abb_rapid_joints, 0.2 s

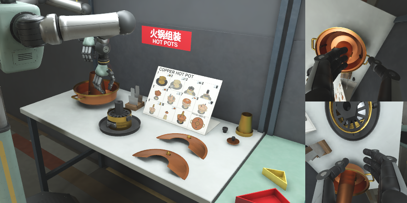R joints 96 27 -108 114 -69 -3 -5, 449 -75 192, 3 8 -100, -100 -1 -3, 36, tips 0 -27 145, 23 26 146, 0 26 146, -23 26 146. L joints 114 43 -124 95 -71 15 -11, 562 298 265, 0 -1 -100, 87 49 0, 51, tips 0 40 145, 23 -29 147, 0 -29 147, -23 -29 147. Torso joints 846. Base. Camera -246 -1364 748, 57 71 -40, 78 -62 1
T_ROB_R: MoveAbsJ [95.6,27.0,-108.1,114.3,-69.2,-3.4,-4.9], vmax, fine, tool0;
T_ROB_R: g_MoveTo 35.7;
T_ROB_R: Set_thumb [0.0,-27.5,144.8];
T_ROB_R: Set_index [23.0,25.7,146.3];
T_ROB_R: Set_middle [0.0,25.9,146.3];
T_ROB_R: Set_ring [-23.0,26.5,146.2];
T_ROB_L: MoveAbsJ [113.6,42.9,-123.8,95.0,-70.8,15.5,-11.2], vmax, fine, tool0;
T_ROB_L: g_MoveTo 50.7;
T_ROB_L: Set_thumb [0.0,39.6,145.3];
T_ROB_L: Set_index [23.0,-29.1,146.9];
T_ROB_L: Set_middle [0.0,-28.8,146.9];
T_ROB_L: Set_ring [-23.0,-29.2,146.9];
Set_torso [845.6];
Set_base [0.0,0.0,0.0];

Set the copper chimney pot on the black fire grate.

T_ROB_R: MoveAbsJ [93.7,23.8,-105.6,112.4,-71.6,-3.6,13.3], vmax, fine, tool0;
T_ROB_R: Set_thumb [0.0,-27.7,144.7];
T_ROB_R: Set_index [23.0,25.4,146.3];
T_ROB_R: Set_middle [0.0,25.6,146.3];
T_ROB_R: Set_ring [-23.0,26.2,146.2];
T_ROB_L: MoveAbsJ [111.2,41.1,-123.2,91.9,-69.8,14.7,-7.5], vmax, fine, tool0;
T_ROB_L: g_MoveTo 38.1;
T_ROB_L: Set_thumb [0.0,28.6,145.3];
T_ROB_L: Set_index [23.0,-25.7,146.9];
T_ROB_L: Set_middle [0.0,-26.3,146.9];
T_ROB_L: Set_ring [-23.0,-26.6,146.9];
Set_base [-0.1,-0.1,0.0];
